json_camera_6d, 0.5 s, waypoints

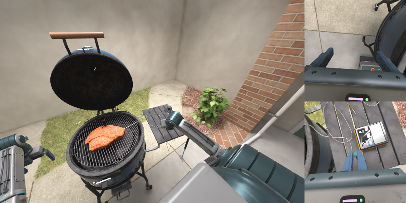R 99 175 744, -11 38 92, 98 -9 15, 10. L -650 363 587, 0 82 58, 83 -33 46, 110. Camera 656, 0 -81 -58
{"right": {"position": [0.099, 0.175, 0.744], "rotation": [-0.145, -0.919, 0.366, 0.984, -0.095, 0.153], "gripper": 0.010}, "left": {"position": [-0.650, 0.363, 0.587], "rotation": [-0.564, -0.478, 0.673, 0.826, -0.325, 0.461], "gripper": 0.110}}

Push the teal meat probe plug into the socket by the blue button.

{"right": {"position": [0.119, 0.160, 0.788], "rotation": [-0.075, -0.888, 0.454, 0.997, -0.050, 0.066], "gripper": 0.000}, "left": {"position": [-0.650, 0.363, 0.587], "rotation": [-0.564, -0.479, 0.672, 0.826, -0.326, 0.461], "gripper": 0.110}}
